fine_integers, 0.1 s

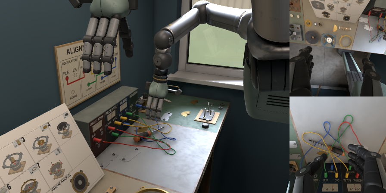R 464 -197 146, 10 2 -100, -8 100 2, 54, tips 0 -37 145, 23 35 147, 0 35 147, -23 35 147. L 402 273 494, 0 0 -100, 0 -100 0, 126, tips 0 76 145, 23 -74 147, 0 -74 147, -23 -74 147. Base. Camera 139 767 622, 34 -87 -37, -93 -36 0
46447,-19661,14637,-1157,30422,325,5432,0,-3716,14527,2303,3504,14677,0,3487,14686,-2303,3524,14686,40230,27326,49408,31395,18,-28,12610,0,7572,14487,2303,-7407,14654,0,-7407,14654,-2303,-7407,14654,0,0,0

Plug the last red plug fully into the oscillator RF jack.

47010,-21815,13374,-4156,30236,999,3350,0,-2552,14528,2303,2338,14677,0,2322,14686,-2303,2359,14687,40196,27179,49446,31408,16,-42,12610,0,7572,14487,2303,-7407,14654,0,-7407,14654,-2303,-7407,14654,11,4,1
